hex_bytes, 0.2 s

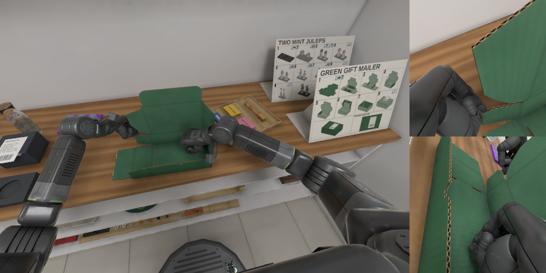R -58 569 393, -12 98 13, -96 -15 25, 0, tips 21 44 80, 18 42 122, 6 43 75, -10 41 66, -22 39 60. L -279 533 453, 43 90 6, 8 3 -100, 0, tips 21 -44 80, 17 -48 125, 6 -44 75, -10 -40 66, -22 -39 60. Base. Head -12 48. Camera 1384, 1 77 64, 100 -1 0

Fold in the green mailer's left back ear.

8048007FD800800800FFF8008008007FA81680A8008008008008008008008008008219207FF8C47F4882FFF800800800800800800800800800800800800800800800800800800800800
